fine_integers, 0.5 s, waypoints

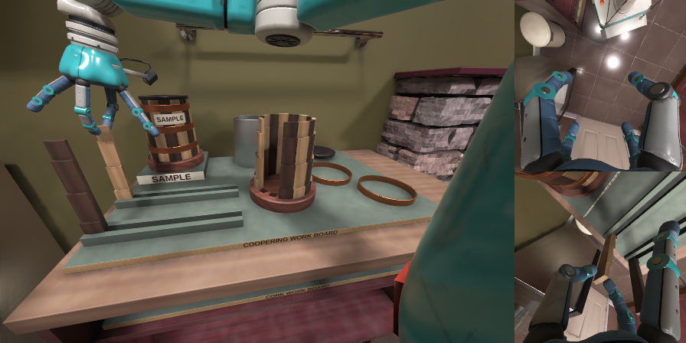R 585 -103 188, 14 22 -97, -81 59 2, 18, tips 0 -16 123, 93 0 111, 0 15 123, -96 0 108. L 314 359 281, 1 -1 -100, -89 -46 0, 102, tips 0 58 123, 58 0 123, 0 -58 123, -58 0 123. Base. Head -46 26. Camera 140 -66 255, 62 -65 -43, -72 -69 0
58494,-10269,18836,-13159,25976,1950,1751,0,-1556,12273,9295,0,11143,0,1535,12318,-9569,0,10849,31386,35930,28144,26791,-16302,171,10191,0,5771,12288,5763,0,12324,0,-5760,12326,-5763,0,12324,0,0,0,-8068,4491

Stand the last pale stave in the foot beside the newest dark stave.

58435,-10249,18245,-13173,25985,2036,0,0,-780,12376,9550,0,10848,0,562,12334,-9536,0,10867,31312,35933,28166,26794,-16302,175,10229,0,5776,12264,5798,0,12390,0,-5795,12391,-5797,0,12390,-2,2,-4,-8064,4489
